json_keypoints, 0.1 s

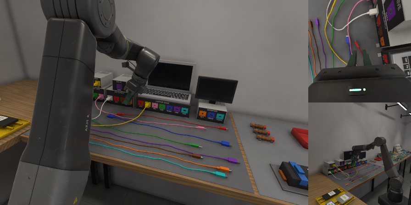R 576 238 80, -8 43 -90, 98 18 0, 18. Base. Camera 27 -227 392, 79 46 -40, 53 -85 6
{"arm": {"points": [586.1, 186.5, 187.5, 557.9, 234.4, 79.5, 595.0, 241.4, 79.5]}, "base": [0.0, 0.0, 0.000]}

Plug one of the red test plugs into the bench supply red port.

{"arm": {"points": [590.0, 196.4, 184.4, 554.6, 239.2, 76.4, 590.1, 251.8, 76.3]}}
